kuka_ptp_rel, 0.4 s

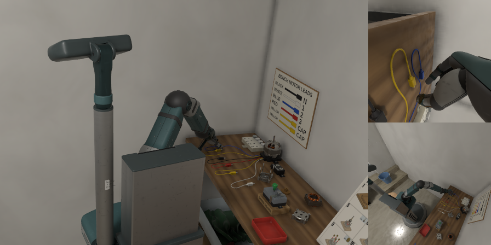R joints 55 39 95 -13 -64, 448 -593 43, -13 -76 -64, 99 -16 -1, 15, tips 16 26 124, 16 67 125, 6 43 75. Torso joints 510. Base. Camera -1005 475 943, 79 -46 -40, -48 -88 7

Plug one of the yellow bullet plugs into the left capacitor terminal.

PTP_REL {A1 -0.23, A2 2.73, A3 -0.47, A4 -2.29, A5 0.08}
GRIP(14.7)
